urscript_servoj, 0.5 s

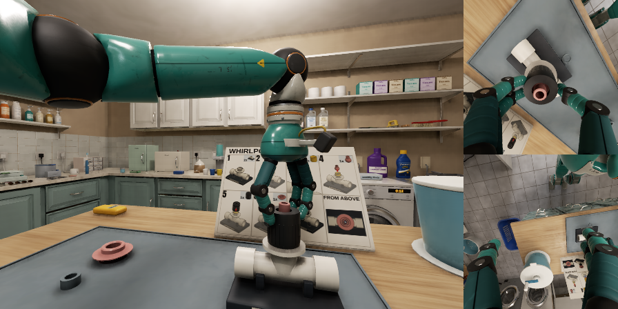R joints -6 146 44 78 144 -113 -62, 320 -300 493, 1 0 -100, 0 100 0, 126, tips 0 -75 146, 12 74 147, -12 74 147. L joints 94 33 -66 70 -91 97 -162, 538 62 150, 0 1 -100, -80 60 0, 45, tips 0 32 146, 12 -30 147, -12 -30 147. Torso joints 486. Base. Head 20 1. Camera 193 31 254, 94 34 -2, 34 -94 0
servoj([-0.0979, 2.5419, 0.7756, 1.3618, 2.5115, -1.9654, -1.0864]) # right
rq_move(0) # right
set_thumb([0.000, -0.075, 0.146]) # right
set_index([0.012, 0.074, 0.147]) # right
set_middle([-0.012, 0.074, 0.147]) # right
servoj([1.6405, 0.5825, -1.1561, 1.2139, -1.5902, 1.6885, -2.8187]) # left
rq_move(164) # left
set_thumb([0.000, 0.032, 0.146]) # left
set_index([0.012, -0.030, 0.147]) # left
set_middle([-0.012, -0.030, 0.147]) # left
set_torso([0.486])
set_base([0.000, 0.000, 0.0000])
set_head([0.3467, 0.0205])

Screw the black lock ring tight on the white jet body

servoj([-0.0971, 2.5408, 0.7754, 1.3621, 2.5110, -1.9659, -1.0866]) # right
servoj([1.6452, 0.5774, -1.1568, 1.2058, -1.5941, 1.6883, -2.3042]) # left
rq_move(146) # left
set_thumb([0.000, 0.037, 0.146]) # left
set_index([0.012, -0.035, 0.147]) # left
set_middle([-0.012, -0.036, 0.147]) # left
set_head([0.3441, 0.0198])
